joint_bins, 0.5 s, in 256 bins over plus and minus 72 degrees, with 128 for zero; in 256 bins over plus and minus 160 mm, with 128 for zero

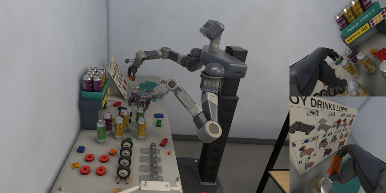R joints 44 95 -87 87 58 -101 100, 557 -305 1001, 0 0 -100, 48 -88 0, 57, tips 14 9 124, 24 81 125, 6 81 125, -10 43 56, -22 42 51. L joints 74 60 -69 125 39 -74 35, 493 270 1031, 37 0 -93, -93 0 -37, 73, tips 15 -3 124, 24 -91 125, 6 -91 125, -10 -40 66, -21 -39 59. Torso joints 552. Base. Camera 485 1296 1568, -3 -91 -42, -100 0 6

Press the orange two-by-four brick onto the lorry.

100 130 129 127 129 129 125 112 128 128 128 128 128 128 128 128 128 128 128 128 128 128 128 128 128 128 128 128 128 128 193 128 128 128 128 128 128 128 128 128 128 128 128 128 128 128 128 128 128 128
